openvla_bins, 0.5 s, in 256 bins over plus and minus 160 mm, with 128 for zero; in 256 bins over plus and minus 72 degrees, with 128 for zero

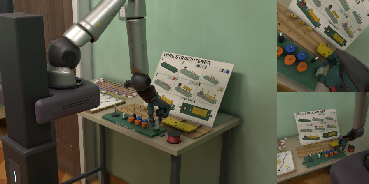R 77 130 1553, -1 96 30, 71 -20 67, 9, tips 15 29 124, 15 61 125, 7 45 63, -10 43 56, -22 42 51. Base. Camera 632, 0 -95 -30

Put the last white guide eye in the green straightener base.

128 134 130 128 128 128 0 128 128 128 128 128 128 128 128 128 128 128 128 128 128 128 128 128 128
